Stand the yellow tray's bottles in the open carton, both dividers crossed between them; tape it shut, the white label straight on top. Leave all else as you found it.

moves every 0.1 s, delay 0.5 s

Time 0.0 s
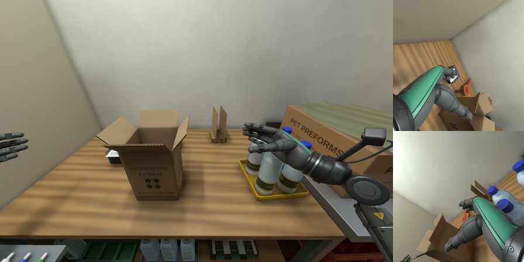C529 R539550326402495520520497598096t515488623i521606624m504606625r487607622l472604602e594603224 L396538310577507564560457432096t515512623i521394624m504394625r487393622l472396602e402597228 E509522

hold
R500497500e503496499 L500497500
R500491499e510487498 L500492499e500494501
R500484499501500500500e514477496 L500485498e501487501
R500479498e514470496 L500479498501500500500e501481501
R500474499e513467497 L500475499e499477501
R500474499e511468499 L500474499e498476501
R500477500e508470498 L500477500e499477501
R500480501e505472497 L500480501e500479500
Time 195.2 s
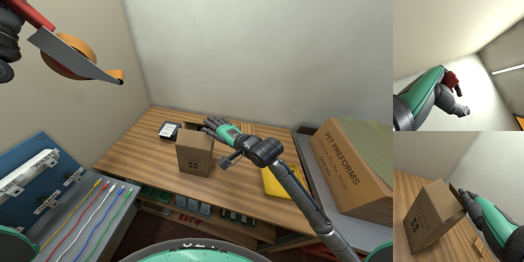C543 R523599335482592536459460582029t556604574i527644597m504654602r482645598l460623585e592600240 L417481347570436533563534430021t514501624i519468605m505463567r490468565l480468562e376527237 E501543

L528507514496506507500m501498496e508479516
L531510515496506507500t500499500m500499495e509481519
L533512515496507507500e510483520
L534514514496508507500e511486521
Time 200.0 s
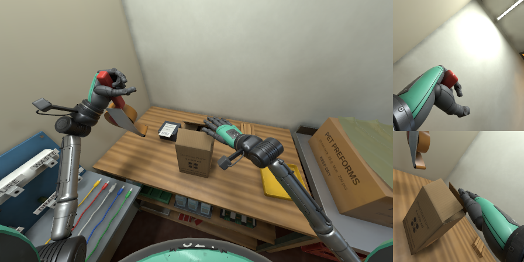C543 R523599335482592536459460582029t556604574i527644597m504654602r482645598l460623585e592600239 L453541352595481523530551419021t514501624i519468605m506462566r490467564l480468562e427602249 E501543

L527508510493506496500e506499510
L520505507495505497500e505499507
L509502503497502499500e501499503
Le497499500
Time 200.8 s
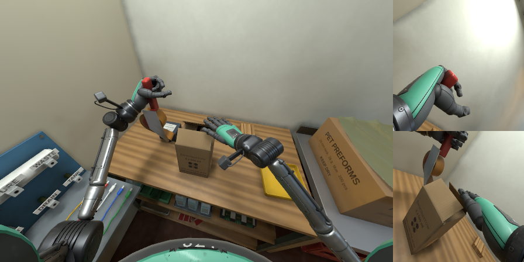C543 R523599335482592536459460582029t556604574i527644597m504654602r482645598l460623585e592600239 L478550364597479513519534408021t514501624i519468605m506462566r490467564l480468562e432601258 E501543

R498521500
R498520498
R499518498
R499517497
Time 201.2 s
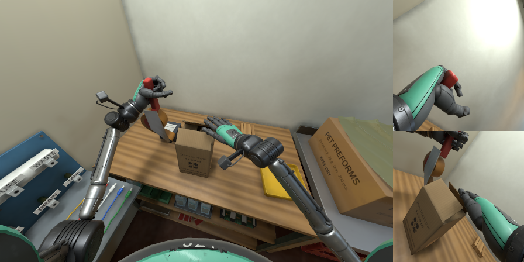C543 R523599335482592536459460582029t556604574i527644597m504654602r482645598l460623585e592600239 L478550364597478513520533408021t514501624i519468605m506462566r490467564l480468562e432601258 E501543

R500517496i500498502m501498502r500500499
R499519496i501498502
R499520496m500497503r501500500
R500517496r500500501
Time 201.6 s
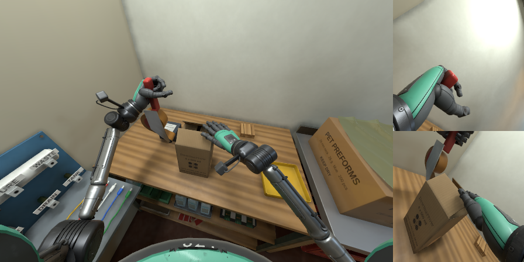C543 R522606335482591537460459582030t556604574i527644597m504654601r482645598l460623585e591601236 L478550364597478513520533408021t514501624i519468605m506462566r490467564l480468562e432601258 E501543

R500516497i502496505m499497503r500500501
R500515499m499497504
R500513499i502495506m499495507r499500500
Ri501494507
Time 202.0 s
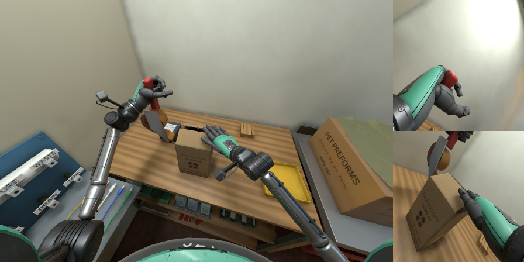C543 R521612335481591538460458581031t556604574i526646594m505655600r482645597l460623585e590601232 L478550364597478513520533408021t514501624i519468605m506462566r490467564l480468562e432601258 E501543

Rr500499500
Ri502493508m498496504r500499501
Ri502493507m498497503r501498501
Ri502493508m498497504r500499501
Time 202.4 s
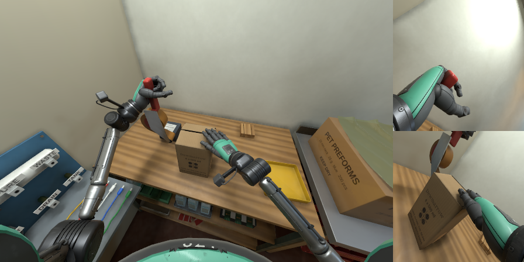C543 R521616334481590539460457581032t556604574i527647592m505656598r482647596l460623585e590601230 L478550364597478513520533408021t514501624i519468605m506462566r490467564l480468562e432601259 E501543

Ri502493507m498495505
Ri502493507r500499502
Ri502493507m499497503r500500501
Ri502493507m499496504
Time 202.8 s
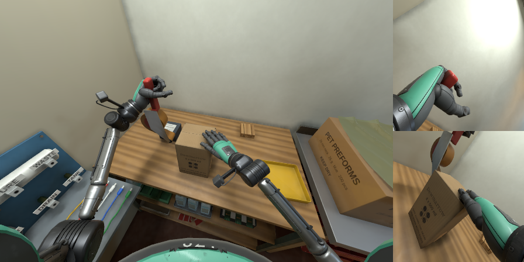C543 R521618334481590539460457581031t556604574i526645594m505654601r482646596l460623585e590602229 L478550364597478513520533408021t514501624i519468605m506462566r490467564l480468562e432601258 E501543

hold
Ri503493507 L506500499500500503500
Ri503493507 L518503497500501506500
L528505495499501508500
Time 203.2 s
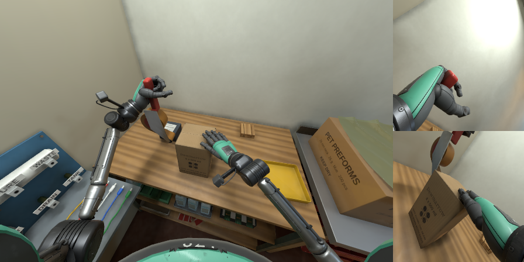C543 R521618334482591538460458581029t556604574i526643597m504653602r482645597l460623585e590602229 L478550364597478513520533408021t514501624i519468605m506462566r490467564l480468562e432601258 E501543

L531506495498502509500
L530506494499501508500e493497502
Ri503494506m498497504 L527505494500501506500e497499501
L524504494500500504500e501500500
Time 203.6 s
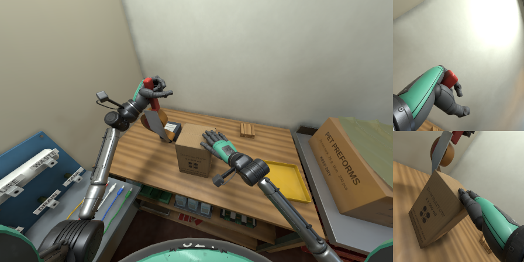C543 R521618334482591538460458581028t556604574i526643597m504653602r482645597l460623585e590602230 L479550364597479513519533408021t514501624i519468605m506462566r490467564l480468562e432601258 E501543

Ri503495506 L521501494e502501500
Rm498497503 L518500494e502500500
Ri503496505m498498502 L515499496e502500501
L512498497m499497498e502500501
